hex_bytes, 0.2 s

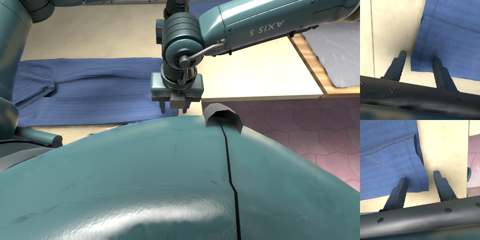R -17 348 222, -10 99 6, 99 10 5, 50. L -23 351 423, -10 99 -1, -99 -10 -5, 50. Base. Head 12 62. Camera 1155, 0 88 47, 100 0 0

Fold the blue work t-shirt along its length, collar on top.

8017EF8138008008008B37FA8198138008008008B7800800800800800
